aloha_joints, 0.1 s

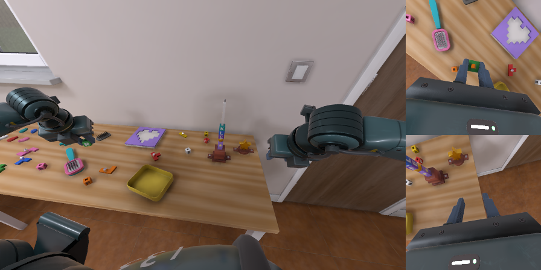R joints 98 43 -90 126 -112 85 76, 450 -119 193, 51 5 -86, 13 -99 2, 42. L joints 104 105 -95 120 -112 82 53, 359 536 179, 37 30 -88, 62 -79 -1, 23. Torso joints 296. Base. Head 16 38. Camera 112 24 497, 76 22 -61, 28 -96 0
[1.817, 1.830, -1.662, 2.097, -1.951, 1.440, 0.926, 0.21, 1.703, 0.746, -1.564, 2.197, -1.962, 1.479, 1.332, 0.38, 0.296, 0.000, 0.000, 0.000, 0.279, 0.656]

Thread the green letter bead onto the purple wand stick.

[1.815, 1.725, -1.616, 2.152, -1.915, 1.503, 1.021, 0.18, 1.704, 0.744, -1.564, 2.195, -1.962, 1.480, 1.333, 0.38, 0.296, 0.000, 0.000, 0.000, 0.279, 0.656]
